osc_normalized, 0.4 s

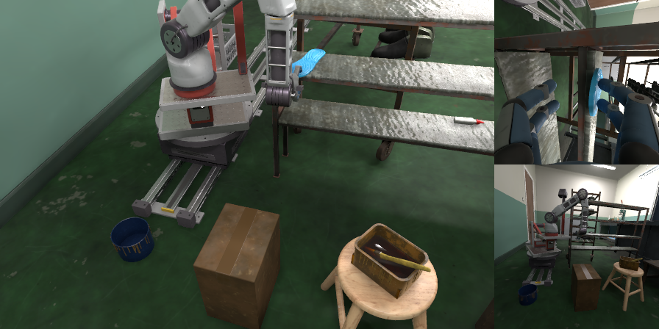R 330 368 528, -87 37 -34, -32 13 94, 63, tips 19 -38 147, 18 41 147, -18 41 147, -18 -37 146. Base. Camera 1564 101 1228, -75 4 -66, 11 99 -7

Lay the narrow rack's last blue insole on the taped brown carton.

[0.037, -0.019, 0.023, 0.000, 0.000, 0.000, 0.18, 0.000, 0.034, -0.002, 0.000, 0.000, -0.001, 0.000, 0.000, -0.004, 0.000, 0.032, -0.002, 0.000, 0.000, 0.000]
